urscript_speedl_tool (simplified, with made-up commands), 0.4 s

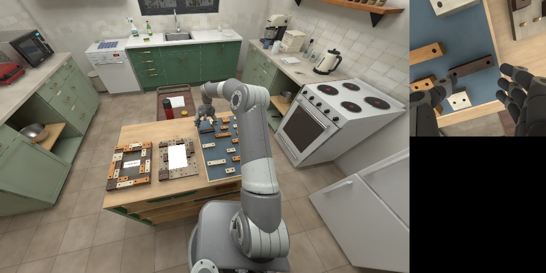R 7 727 705, -4 100 1, -98 -4 17, 79, tips 0 -52 176, 30 50 178, 0 50 178, -30 50 178. Base. Camera 815, 0 78 63, 100 0 0

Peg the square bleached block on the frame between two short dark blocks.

speedl(in_tool([-0.188, -0.089, 0.011, -0.01, 0.03, -0.60]), a=5)
rq_move(122)
set_thumb([0.000, 0.000, 0.000])
set_index([0.000, 0.000, 0.000])
set_middle([0.000, 0.000, 0.000])
set_ring([0.000, 0.000, 0.000])
set_base([0.000, 0.000, 0.000])
